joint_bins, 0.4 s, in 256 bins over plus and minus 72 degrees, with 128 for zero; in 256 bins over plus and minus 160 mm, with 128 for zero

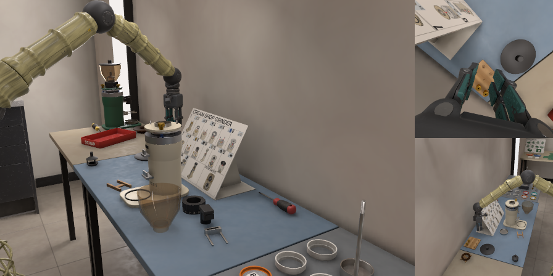R joints 125 11 0 71 -8 -54 -2, 913 -366 174, -1 0 -100, 5 100 -1, 35. Torso joints 605. Base. Camera -569 -1347 594, 85 46 -27, 47 -88 -1

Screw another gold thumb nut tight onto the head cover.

104 132 145 95 114 117 72 79 128 128 128 128
